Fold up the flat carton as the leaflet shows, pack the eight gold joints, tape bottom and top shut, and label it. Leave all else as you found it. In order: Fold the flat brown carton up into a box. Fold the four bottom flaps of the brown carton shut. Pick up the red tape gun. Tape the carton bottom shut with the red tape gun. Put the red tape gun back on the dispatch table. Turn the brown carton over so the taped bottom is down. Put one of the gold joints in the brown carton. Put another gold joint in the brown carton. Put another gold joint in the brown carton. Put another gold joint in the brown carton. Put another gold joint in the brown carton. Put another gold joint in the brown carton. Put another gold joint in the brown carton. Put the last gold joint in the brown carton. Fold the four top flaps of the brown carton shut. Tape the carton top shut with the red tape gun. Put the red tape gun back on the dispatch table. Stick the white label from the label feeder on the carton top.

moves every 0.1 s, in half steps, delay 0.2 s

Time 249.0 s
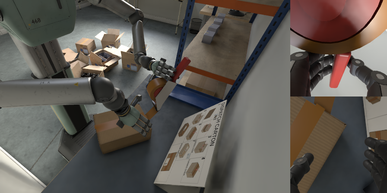C546 R496646346534593516581480445090t500445645i523553647m500553646r477553647e401568315 L537606389551474418576558529016t500519645i523487646m500486645r477484645e486585510

hold
R497498499
hold
R496500501 L498502501498500504500
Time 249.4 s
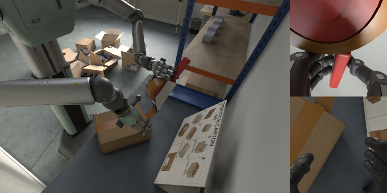C546 R496646346534593516581480445090t500445645i523553647m500553646r477553647e401568315 L537606389551474418576558529016t500519645i523487646m500486645r477484645e486586510

R496516501503500498500 L513534506493500522500
R496536498504498495500 L528568510486500540500
R496544498506498494500 L535586513482500548500
R497544499507498493500 L538588513480500549500
R496544498506498491500 L535586513483500550500e486532471
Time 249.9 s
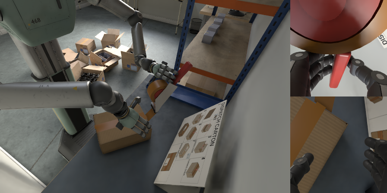C546 R496652346536592518581479445090t500445645i523553647m500553646r477553647e399572315 L542617391556478420563574524016t500519645i523487646m500486645r477484645e483591507

R494540499504498492500 L535584513483500550500e488528472
R494524499 L536584515481498551500e485530469
R496516501502500499500 L533586514483498550500
R496516501499500498500 L519574507488500539500
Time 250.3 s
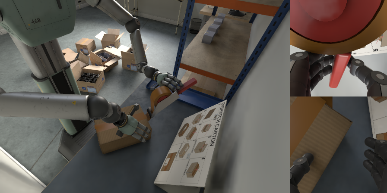C546 R496659346539589523581478445090t500446644i523553647m500553646r477553647e397576315 L551639395563490423528595510016t500519645i523487646m500486645r477484645e479598502

L498560497490500528500
R496514501t500499501 L483536492495500518500
L478514493497500509500
Rt500499501 L484502494i500511496m500515494
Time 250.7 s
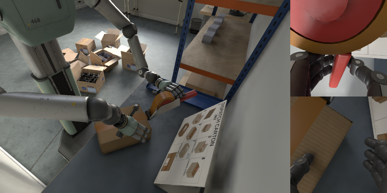C546 R496659346539589524581480445090t500446644i523553647m500553646r477553647e397576316 L553652395564497423508600503016t500519645i523488646m500486645r477483645e475604497

Rt500499501
Lt500468482i500509496r500518493
hold
hold
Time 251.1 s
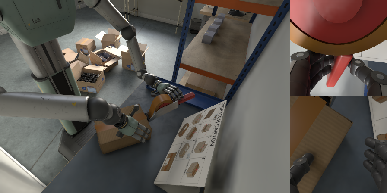C546 R496659346538589524581480445090t500446645i523553647m500553646r477553647e397576316 L552654395564497424507600502016t500519645i523489645m500486645r477482646e475604496

L489502495
Rt500498501 L489510495
L489516495
L492516496i500508497r500519493
L491516494
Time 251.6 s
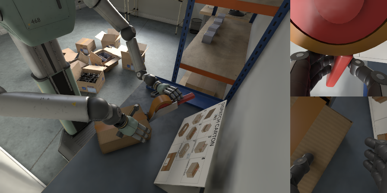C546 R496659346538589524581480445090t500446645i523553647m500553646r477553647e397576316 L552656395564497424507600503016t500519645i523489645m500486645r477482646e474606495

L495512496
L509492503502502496500
R494512502 L524464508506500484500
R494496502494502499500 L520424508511500469500
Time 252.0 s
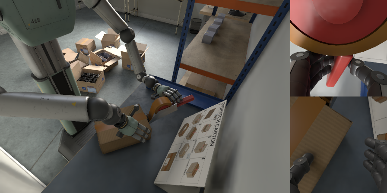C546 R496659345539589524581480445090t500446645i523553647m500553646r477553647e397576316 L553657396564496423511599504016t500519645i523488646m500485645r477483646e473607492

R497476502491502501500 L499390498517500457500e542452542
R499458503491502504500 L470360491520500446500e546438551
R497448502491502504500t500500499 L443338483522500435500e541434552
R495450503493502504500t500501499 L417334473526500430500e535436546
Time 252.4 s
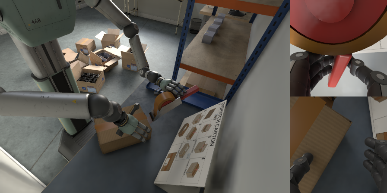C546 R496655345537591520581480445092t500444646i523553647m500553646r477553647e398573315 L553636395561486422540590516016t500519645i523488646m500485645r477483646e480597501

R497454499493502504500 L407340468524500431500e530442535
R497472499 L437404477513502458500
R498490501498500501500 L476464489503502483500i500511496
hold
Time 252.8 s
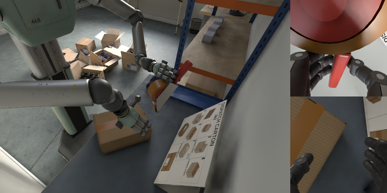C546 R496646346535593516581479445091t500445645i523553647m500553646r477553647e400569314 L537606390553475419575560530016t500518644i523486646m500485646r477483646e486585510

R500500500 L499496498
hold
R495500496503498501500t500502500i500498500m500497500r500500499 L493498504501500504500
R500512478518484498500t500505500i500495500m500494500r500496499 L493516522508502512500
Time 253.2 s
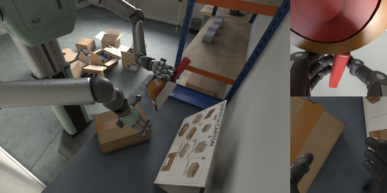C546 R496646346534593516581480445090t500445645i523553647m500553646r477553647e401568315 L537606389552474418576558529016t500518644i523486646m500485646r477483646e486585510

R507522457533470492500t500508500i500492500m500491500r500493500 L493536540517504518500
R510518443537466480500t500511500i500490500m500489500r500490500 L495544547522504522500
R513506436534468465500t500509500i500489500m500489500r500489500 L494544549520502523500
R510492436528472455500t500507500i500488500m500488500r500488500 L493544550520502523500
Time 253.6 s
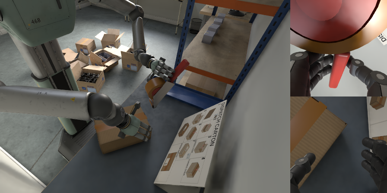C546 R498650339534585540589484457075t500452645i523545647m500545646r477547647e401569315 L536613396552489416570563535016t500518644i523486646m500485646r477483646e486579518

R510480438522478450500t500506500i500488500m500488500r500488500 L493546550520504523500
R510474446517484446500t500506500i500488500m500488500r500488500 L494542549520502523500
R508474458516490444500t500508500i500488500m500489500r500488500e501516509 L493542548522500522500
R505478471518498445500t500510500i500495500m500496500r500495500 L493544548523500523500
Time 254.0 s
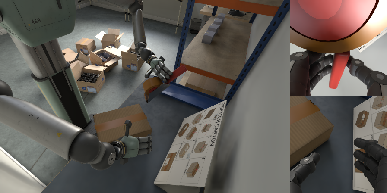C546 R502647325552561560585459468054t500459645i523531647m500531646r477533647e402571316 L535624407551510415559568544016t500518644i523486646m500485646r477483646e484571527

R498486482521506445500t500512500i500495500m500496500r500495500 L494544549521502524500
R490496492522514447500t500508500i500499500m500501500r500499500 L493544548521502524500
R484506498522520450500t500507498i500494499m500494499r500494499 L495542547522500522500
R477514501520528451500t500501500i500499500m500499500r500499500 L496542548522498522500
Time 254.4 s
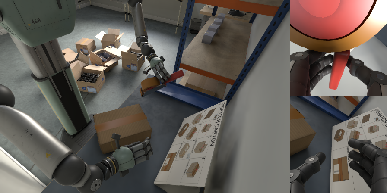C546 R503643320572526564562434458037t500470645i523524647m500525646r477526647e396581318 L535635418547532418548569554016t500518644i523486646m500485646r477483646e482564533

R473518499516534456500t500503500m500498500r500498500 L494544549523498523500
R466518484507542460500t500507499i500497500m500498500r500497500 L493544548523498523500
R461516473500546464500t500517495i500491498m500492498r500492498 L496544541524498522500
R457512461491550472500t500501500i500501500m500500501r500500501 L501548502535500517500
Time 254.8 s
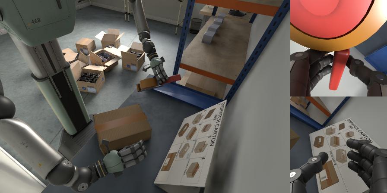C546 R499646318589493546525424440031t500474644i523522646m500523646r477523646e381599325 L534646429542552425536566566016t500518644i523486647m500485646r477483646e481559537

R460506450484552479500r500503501 L506552462548500514500e547526433
R461504437478552488500m500504501r500504501 L508554444554500512500e560534405
R463504433476552497500 L508558447555500511500i500514495e560540384
R464506435476552507500 L505560456554500512500e554538371
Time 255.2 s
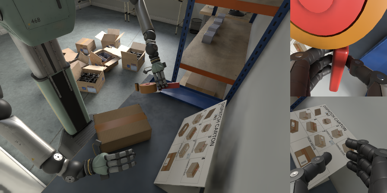C546 R490648306598481512490416447027t500477644i523522646m500522647r477522647e364612334 L535659425535577447530545584016t500518644i523486647m500484646r477483646e489563525

R466508438475550517500t500499501 L504560466551500512500e544536360
R467512443475546524500 L502562474545500511500t500471484i500516493m500518492e531534359
R465522447477544530500 L498562479540500510500
R461530452480538535500 L498548489526500507500
